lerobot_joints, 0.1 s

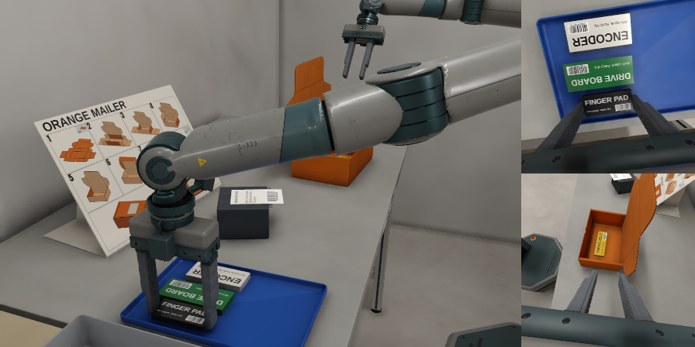R joints 92 46 -88 78 121 -76 -65, 690 -226 1021, -3 57 -82, 100 7 2, 42. L joints 75 59 -89 32 97 -77 -107, 588 772 804, -1 0 -100, -98 -18 1, 93. Torso joints 690. Base. Camera 152 1242 1292, 48 -79 -37, -86 -52 -1
{"right_j1.pos": 91.7, "right_j2.pos": 46.3, "right_j3.pos": -88.1, "right_j4.pos": 78.4, "right_j5.pos": 121.4, "right_j6.pos": -76.1, "right_j7.pos": -64.9, "right_grip.pos": 33, "left_j1.pos": 74.6, "left_j2.pos": 59.1, "left_j3.pos": -89.2, "left_j4.pos": 32.1, "left_j5.pos": 96.5, "left_j6.pos": -76.9, "left_j7.pos": -107.3, "left_grip.pos": 72, "t1.pos": 690.0, "forward.pos": 0.0, "left.pos": 0.0, "turn_left.pos": 0.0}

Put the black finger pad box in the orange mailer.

{"right_j1.pos": 91.8, "right_j2.pos": 46.3, "right_j3.pos": -88.0, "right_j4.pos": 78.5, "right_j5.pos": 121.4, "right_j6.pos": -76.2, "right_j7.pos": -64.8, "right_grip.pos": 33, "left_j1.pos": 81.9, "left_j2.pos": 65.7, "left_j3.pos": -93.4, "left_j4.pos": 50.2, "left_j5.pos": 94.4, "left_j6.pos": -79.3, "left_j7.pos": -92.3, "left_grip.pos": 65, "t1.pos": 688.6, "forward.pos": 0.1, "left.pos": 0.0, "turn_left.pos": 0.0}
